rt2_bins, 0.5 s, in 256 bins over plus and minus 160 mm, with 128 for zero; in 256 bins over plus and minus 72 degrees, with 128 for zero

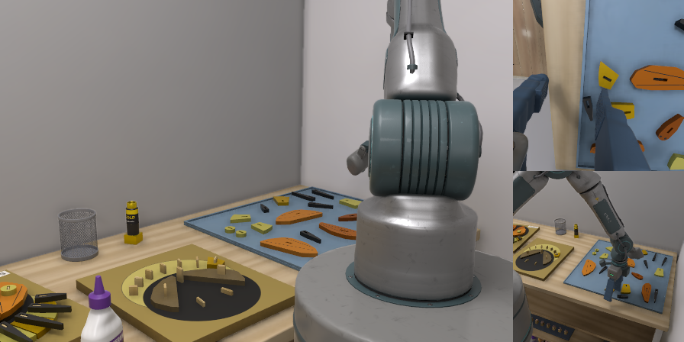R 450 -337 37, 1 0 -100, 100 9 1, 75. Base. Camera -499 519 472, 86 -46 -24, -47 -88 0

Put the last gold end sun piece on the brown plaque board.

0 126 127 121 128 127 126 42 128 128 128
